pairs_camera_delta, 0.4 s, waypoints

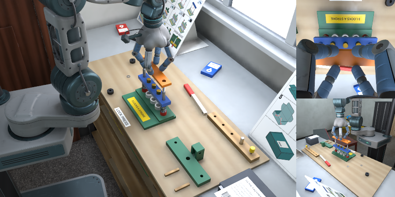R 19 -113 1084, 2 75 66, 30 -64 71, 43, tips 0 -31 156, 29 0 156, 0 31 156, -29 0 156. Base. Camera 826, -2 -75 -66

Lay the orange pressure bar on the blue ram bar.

position x=+0 y=+19 z=+17 rotation rx=+0.2 ry=-0.4 rz=-0.7 grip=-14 thumb thumb_x=+0 thumb_y=+17 thumb_z=-8 index index_x=-29 index_y=+0 index_z=-16 middle middle_x=+0 middle_y=-28 middle_z=-15 ring ring_x=+28 ring_y=+0 ring_z=-15 | base forward=+0 left=+0 turn_left=+0.0
